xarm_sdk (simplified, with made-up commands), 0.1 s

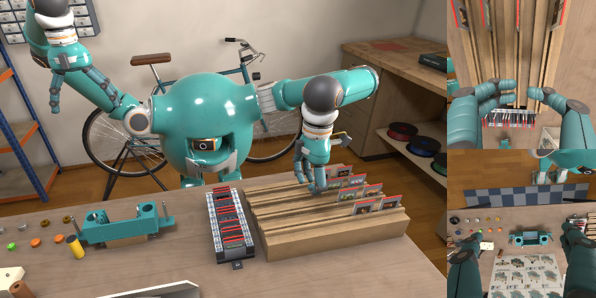R 311 -310 324, 0 0 -100, 0 100 0, 126, tips 0 -75 146, 12 74 147, -12 74 147. L 533 193 140, -1 -1 -100, 100 -1 -1, 14, tips 0 16 129, 12 -15 131, -12 -15 131. Base. Camera 1010 -64 598, -83 11 -55, 17 98 -6
right.set_servo_cartesian([311.3, -310.1, 324.4, 179.9, 0.1, 180.0])
right.set_gripper_position(850)
right.move_thumb(0.0, -74.9, 145.6)
right.move_index(11.5, 73.6, 146.7)
right.move_middle(-11.5, 73.6, 146.7)
left.set_servo_cartesian([533.0, 192.9, 140.1, -179.6, 0.6, 89.6])
left.set_gripper_position(94)
left.move_thumb(0.0, 16.0, 129.0)
left.move_index(11.5, -15.1, 130.5)
left.move_middle(-11.5, -15.1, 130.9)
base.move(0.0, 0.0, 0.0)

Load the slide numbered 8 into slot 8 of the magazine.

right.set_servo_cartesian([311.3, -310.2, 324.3, 180.0, 0.1, 180.0])
left.set_servo_cartesian([556.0, 243.5, 139.5, -179.8, 0.3, 89.7])
left.set_gripper_position(93)
left.move_thumb(0.0, 15.9, 129.0)
left.move_index(11.5, -15.2, 130.4)
left.move_middle(-11.5, -14.9, 130.9)
